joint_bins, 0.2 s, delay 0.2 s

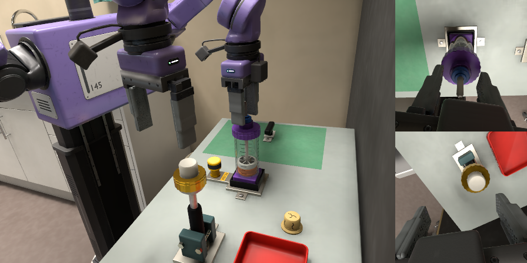R joints 149 28 35 98 114 86 108, 499 -186 252, 0 0 -100, 99 -12 0, 94. L joints 125 17 58 89 -29 -88 84, 509 45 186, 0 0 -100, 2 -100 0, 49. Torso joints 727. Base. Camera 798 -452 436, -59 68 -44, 79 61 -11

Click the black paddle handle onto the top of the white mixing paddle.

128 128 128 128 128 129 128 255 135 128 132 123 140 114 129 133 127 128 128 128
